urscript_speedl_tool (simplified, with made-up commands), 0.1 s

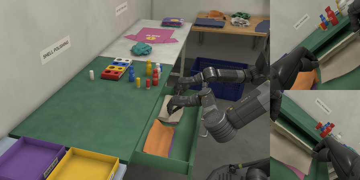R 249 805 1353, -39 92 8, -90 -40 20, 0, tips 15 42 125, 22 52 126, 4 51 126, -13 47 122, -27 49 110. L 191 800 1160, -37 92 16, 84 40 -36, 0, tips 16 -42 125, 22 -54 126, 4 -52 127, -13 -47 122, -28 -49 110. Base. Camera 1553, -1 50 87, 100 1 0

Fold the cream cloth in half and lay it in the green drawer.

right: speedl(in_tool([0.009, -0.052, 0.043, -0.05, 0.03, 0.01]), a=5)
right: rq_move(255)
right: set_thumb([0.000, 0.000, 0.000])
right: set_index([0.000, 0.000, 0.000])
right: set_middle([0.000, 0.000, 0.000])
right: set_ring([0.000, 0.000, 0.000])
right: set_little([0.000, 0.000, 0.000])
left: speedl(in_tool([0.004, 0.052, 0.041, 0.09, -0.01, 0.00]), a=5)
left: rq_move(255)
left: set_thumb([0.000, 0.000, 0.000])
left: set_index([0.000, 0.000, 0.000])
left: set_middle([0.000, 0.000, 0.000])
left: set_ring([0.000, 0.000, 0.000])
left: set_little([0.000, 0.000, 0.000])
set_base([0.000, 0.000, 0.00])
